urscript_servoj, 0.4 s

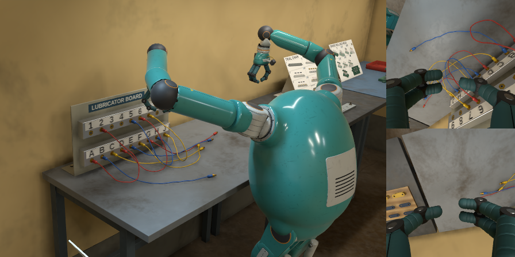R joints 105 77 -63 98 108 -106 -41, 452 -278 303, 5 0 -100, 1 100 0, 24, tips 0 -21 129, 12 20 130, -12 20 130. L joints 110 98 -78 108 117 -94 -99, 397 348 286, 6 -12 -99, 71 70 -4, 24, tips 0 21 129, 12 -20 131, -12 -20 130. Torso joints 472. Base. Camera -936 1337 861, 70 -61 -36, -64 -76 5
servoj([1.8265, 1.3462, -1.1040, 1.7162, 1.8814, -1.8442, -0.7099]) # right
rq_move(206) # right
set_thumb([0.000, -0.021, 0.129]) # right
set_index([0.012, 0.020, 0.130]) # right
set_middle([-0.012, 0.020, 0.130]) # right
servoj([1.9254, 1.7139, -1.3536, 1.8839, 2.0418, -1.6462, -1.7240]) # left
rq_move(207) # left
set_thumb([0.000, 0.021, 0.129]) # left
set_index([0.012, -0.020, 0.131]) # left
set_middle([-0.012, -0.020, 0.130]) # left
set_torso([0.472])
set_base([0.000, 0.000, 0.0000])

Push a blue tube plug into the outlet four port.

servoj([1.8380, 1.6891, -1.3246, 2.1685, 2.0787, -1.5024, -1.8837]) # left
set_index([0.012, -0.020, 0.130]) # left
set_base([0.000, 0.000, -0.0001])
